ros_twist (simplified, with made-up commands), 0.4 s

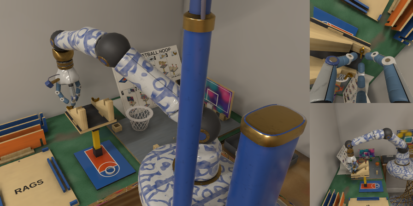R 566 246 1043, 0 -1 -100, 100 -4 0, 22, tips 0 -19 146, 16 9 147, -17 9 147. Base. Camera -461 493 1657, 72 -45 -53, -52 -85 1

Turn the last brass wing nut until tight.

twist: {linear: {x: 0.011, y: 0.018, z: 0.000}, angular: {x: 0.01, y: 0.01, z: 2.22}}
gripper: {position: 0.022}
thumb: {thumb_x: 0.000, thumb_y: 0.000, thumb_z: 0.000}
index: {index_x: 0.000, index_y: 0.000, index_z: 0.000}
middle: {middle_x: 0.000, middle_y: 0.000, middle_z: 0.000}
cmd_vel: {linear: {x: 0.000, y: 0.000}, angular: {z: 0.000}}
